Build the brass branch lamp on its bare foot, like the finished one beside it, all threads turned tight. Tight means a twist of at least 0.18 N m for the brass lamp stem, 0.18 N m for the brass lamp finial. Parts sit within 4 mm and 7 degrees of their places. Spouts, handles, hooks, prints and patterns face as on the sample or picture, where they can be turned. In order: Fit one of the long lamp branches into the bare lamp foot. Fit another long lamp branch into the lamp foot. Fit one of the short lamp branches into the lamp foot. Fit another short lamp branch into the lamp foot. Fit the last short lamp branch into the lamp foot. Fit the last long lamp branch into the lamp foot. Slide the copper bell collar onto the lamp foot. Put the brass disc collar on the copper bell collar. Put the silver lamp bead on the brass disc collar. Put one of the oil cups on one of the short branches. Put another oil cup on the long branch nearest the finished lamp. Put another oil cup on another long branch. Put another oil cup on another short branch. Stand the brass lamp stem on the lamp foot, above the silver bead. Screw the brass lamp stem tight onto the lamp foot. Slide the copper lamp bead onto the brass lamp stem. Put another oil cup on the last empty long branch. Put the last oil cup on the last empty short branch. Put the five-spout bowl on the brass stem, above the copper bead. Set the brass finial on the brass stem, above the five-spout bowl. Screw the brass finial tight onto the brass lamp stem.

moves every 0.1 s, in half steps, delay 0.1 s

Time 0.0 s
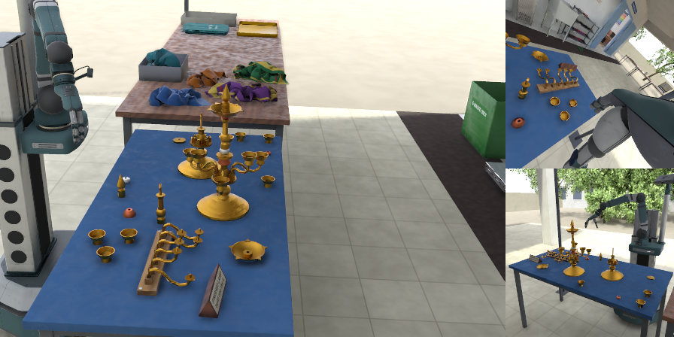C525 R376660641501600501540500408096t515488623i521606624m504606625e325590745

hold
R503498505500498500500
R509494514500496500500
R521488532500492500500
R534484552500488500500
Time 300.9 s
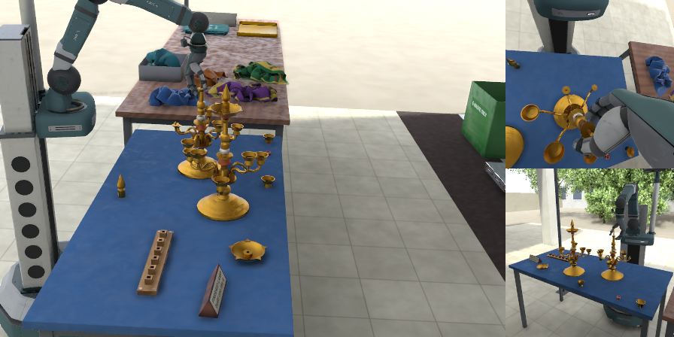C525 R461655741544580458443561555041t515519625i521574625m504574625e373571740

R499500494500424502500
R499500496500442500500
R500498498500460500500
R500500498500476500500t499501499
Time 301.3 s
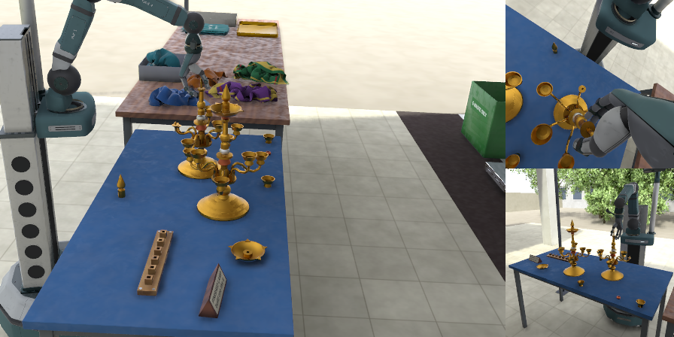C525 R461655741559580486422560519040t516519625i521574625m504574625e370570739

R500500500500488500500
R500500500
Rt499500500
hold
Rt500499501i500495500m500495500
hold
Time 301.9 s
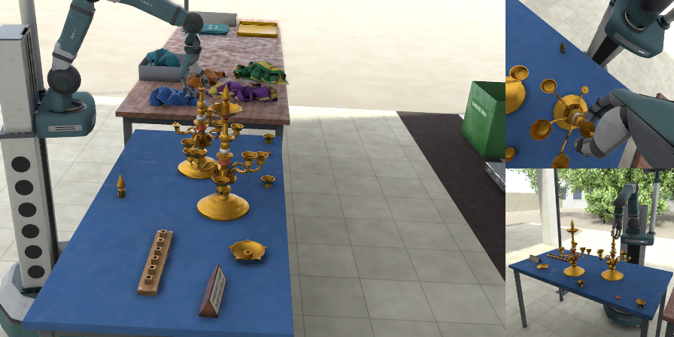C525 R461655741559580491421560512040t515519624i521574625m504574625e369570739

R502498498500504500500i500495500m500495500
R502498500500524500500t501504500i500499500m500500499
R501500504500548500500t501515497i500493498m500497498
R502502508500576500500t502525494i500487496m500494498
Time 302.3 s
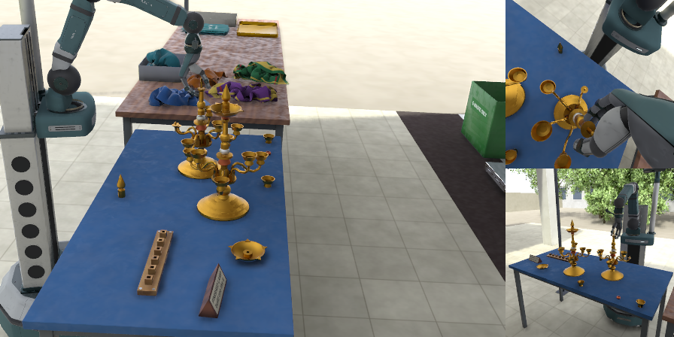C525 R461655740559580486422560518035t515519625i521569625m504569625e370570739

R504500507500600500500t502526492i499485495m500492498
R506502509500608500500t501516496i499489497
R506502507500610498500i499488497
R508502507500610498500t501513497i499489497
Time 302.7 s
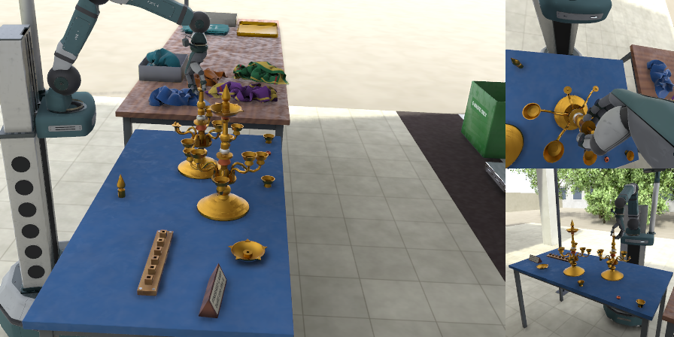C525 R461655741535580452451560564024t516529623i521566624m504568624e375572741

R509502504500610498500t501512497i499490497
R511502502499610496500t501510498i499492498m501494499
R512502499500612498500t500509498i499493498
R511502495500612498500t500508498
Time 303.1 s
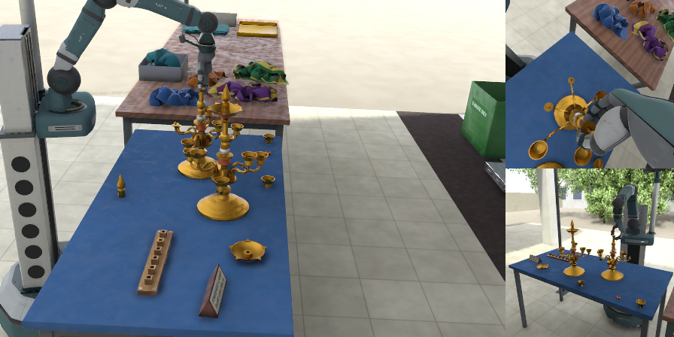C525 R461655741488580441515560578024t516528623i521566625m504569625e381575741

R509504494500610500500i499494498m500495498
R508504492500610500500t500507499
R506502490500610500500
R506502489500610502500t500509499i500493499
